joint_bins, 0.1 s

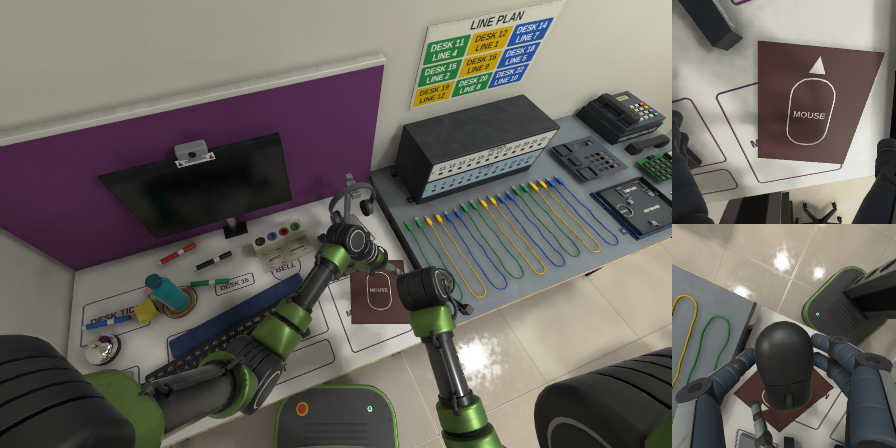R joints -14 -21 128 -38 -88 -135, 340 -243 918, -13 -16 -98, -77 64 0, 56, tips 0 -37 145, 12 37 147, -12 36 147. L joints -32 12 81 34 -73 118, 468 -92 833, 0 1 -100, 0 -100 -1, 126, tips 0 103 127, 12 -102 129, -12 -101 129. Torso joints 697. Base. Head 0 57. Camera 103 -1 1689, 54 0 -84, 0 -100 0

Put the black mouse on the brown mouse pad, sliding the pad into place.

128 128 128 128 128 128 83 128 128 128 128 128 128 128 128 128 125 131 118 129 136 126 255 128 128 128 128 128 128 128 128 128 128 128 128 128 128 128
